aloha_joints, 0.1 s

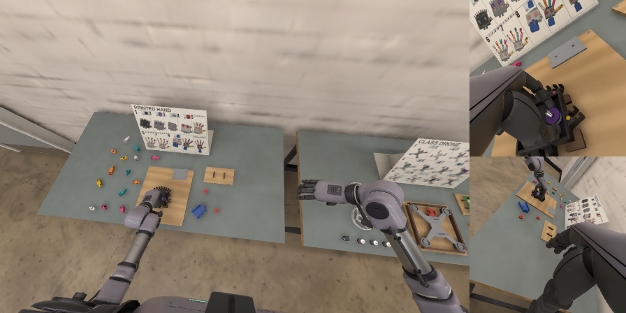R joints -12 54 130 82 -76 -48, 340 -299 299, 0 0 -100, 18 98 1, 96, tips 15 -12 123, 26 105 124, 5 106 125, -16 106 122, -40 102 103. L joints -26 22 88 9 -24 22, 300 432 28, 3 -2 -100, -98 -20 -2, 13, tips 15 -27 123, 22 -67 125, 5 -44 63, -12 -43 56, -28 -40 51. Torso joints 705. Base. Camera 218 7 944, 39 4 -92, 11 -99 0
[-0.461, 0.385, 1.535, 0.153, -0.427, 0.381, 0.14, 0.015, -0.027, 0.123, 0.022, -0.067, 0.125, 0.005, -0.044, 0.063, -0.012, -0.043, 0.056, -0.028, -0.040, 0.051, -0.206, 0.951, 2.262, 1.430, -1.333, -0.844, 1.00, 0.015, -0.012, 0.123, 0.026, 0.105, 0.124, 0.005, 0.106, 0.125, -0.016, 0.106, 0.122, -0.040, 0.102, 0.103, 0.705, 0.000, 0.000, 0.000]

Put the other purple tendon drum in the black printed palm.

[-0.463, 0.382, 1.531, 0.150, -0.424, 0.381, 0.18, 0.015, -0.023, 0.124, 0.022, -0.067, 0.125, 0.005, -0.044, 0.063, -0.012, -0.043, 0.056, -0.028, -0.040, 0.051, -0.208, 0.955, 2.262, 1.432, -1.330, -0.844, 1.00, 0.015, -0.012, 0.123, 0.026, 0.105, 0.124, 0.005, 0.106, 0.125, -0.016, 0.106, 0.122, -0.040, 0.102, 0.103, 0.705, 0.000, 0.000, 0.000]
